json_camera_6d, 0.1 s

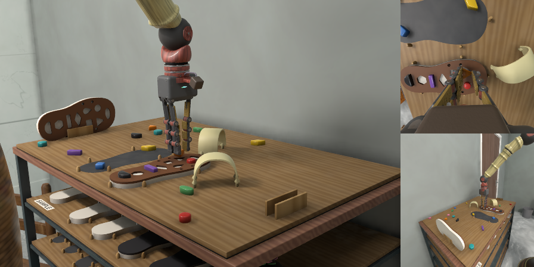R -51 28 1181, 3 97 24, 77 -17 62, 24. Base. Camera 369, -3 -97 -24
{"arm": {"position": [-0.051, 0.028, 1.181], "rotation": [-0.642, -0.162, 0.749, 0.766, -0.175, 0.619], "gripper": 0.024}, "base": [0.000, 0.000, 0.000]}

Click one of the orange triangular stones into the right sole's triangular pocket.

{"arm": {"position": [-0.052, 0.036, 1.183], "rotation": [-0.639, -0.162, 0.752, 0.768, -0.174, 0.616], "gripper": 0.015}, "base": [0.000, 0.000, 0.000]}
